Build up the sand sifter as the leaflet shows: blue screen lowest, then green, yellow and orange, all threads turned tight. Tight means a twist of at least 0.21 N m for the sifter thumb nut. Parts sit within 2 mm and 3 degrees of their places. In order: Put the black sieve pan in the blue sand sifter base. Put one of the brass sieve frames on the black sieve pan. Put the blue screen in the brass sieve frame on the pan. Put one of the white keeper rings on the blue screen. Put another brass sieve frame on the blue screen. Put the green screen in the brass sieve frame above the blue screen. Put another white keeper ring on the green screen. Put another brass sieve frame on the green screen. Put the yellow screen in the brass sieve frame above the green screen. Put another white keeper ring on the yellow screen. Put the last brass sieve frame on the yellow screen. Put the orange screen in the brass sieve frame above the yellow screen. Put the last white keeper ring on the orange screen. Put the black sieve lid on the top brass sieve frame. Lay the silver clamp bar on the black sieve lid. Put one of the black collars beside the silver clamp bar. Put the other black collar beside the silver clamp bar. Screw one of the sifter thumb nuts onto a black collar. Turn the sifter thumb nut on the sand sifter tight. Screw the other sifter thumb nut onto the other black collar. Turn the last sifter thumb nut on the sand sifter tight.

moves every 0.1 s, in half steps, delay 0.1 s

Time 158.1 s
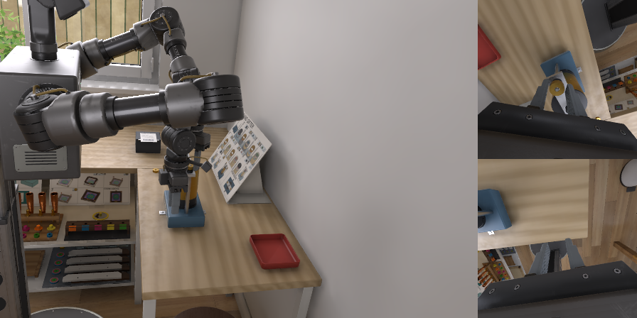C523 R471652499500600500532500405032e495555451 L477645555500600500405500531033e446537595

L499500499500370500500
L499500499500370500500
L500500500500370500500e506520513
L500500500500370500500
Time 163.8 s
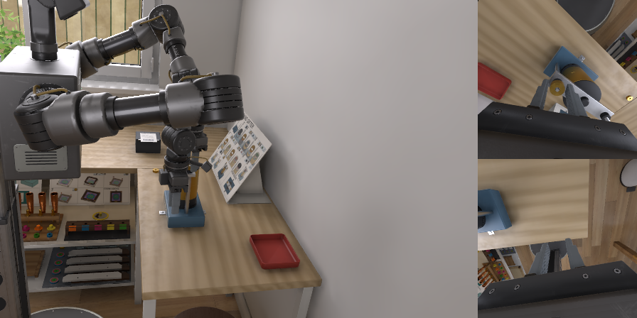C523 R471653499500600500532500405032e495555451 L477645555500600500439500579033e445535593

hold
hold
hold
L500500500500502500500
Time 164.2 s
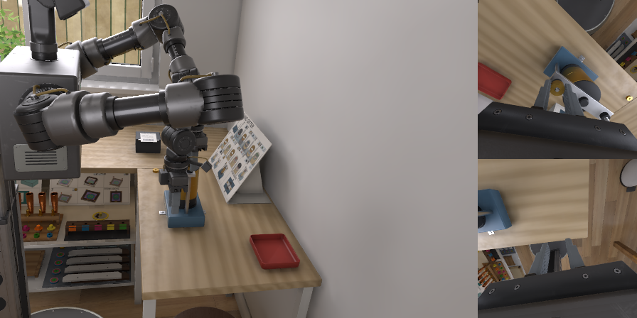C523 R471653499500600500532500405032e495555451 L477645555500600500439500579025e445535593

L500500500500512500500
L500500500500526500500
L500500500500536500500
L500500500500536500500
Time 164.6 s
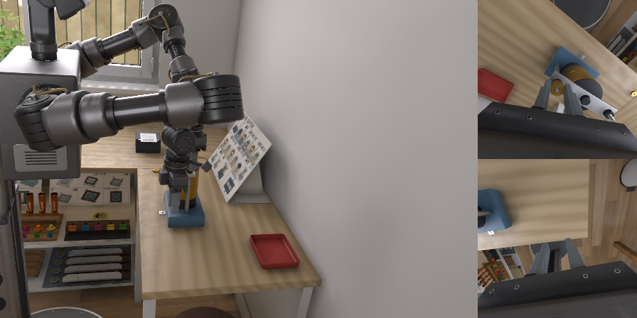C523 R471652499500600500532500405032e495555451 L477645555500600500447500585025e445535593

L500500500500524500500
L500500500500512500500
hold
hold
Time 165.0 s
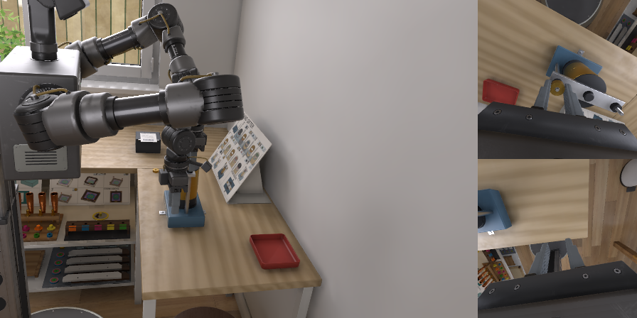C523 R471653499500600500532500405032e495555451 L477645555500600500459500591025e445534592

L500500500500502500511
hold
hold
hold
L500498500
